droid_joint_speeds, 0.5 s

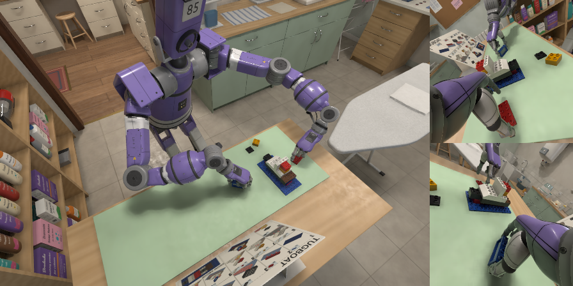R joints 65 39 -54 115 41 -71 27, 486 -70 898, 0 0 -100, 84 55 0, 43, tips 15 7 125, 15 87 126, 7 44 74, -10 40 66. L joints 106 35 -101 43 136 -75 -91, 585 233 911, -5 0 -100, 0 100 0, 55, tips 15 1 124, 15 -94 126, 6 -43 71, -10 -41 62. Torso joints 452. Base. Camera 733 -429 1729, -45 42 -79, 71 71 -3

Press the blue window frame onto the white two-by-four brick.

[0.00, 0.00, 0.00, 0.00, 0.00, 0.00, 0.00, 0.67, 0.000, 0.020, 0.000, 0.000, -0.022, 0.000, 0.000, 0.000, -0.002, 0.000, 0.000, 0.000, 0.07, 0.11, -0.03, 0.22, -0.03, 0.12, 0.05, 0.43, 0.000, 0.000, 0.000, 0.000, 0.000, 0.000, 0.000, 0.001, 0.004, 0.000, 0.000, 0.003, 0.000, 0.000, 0.000, 0.000]
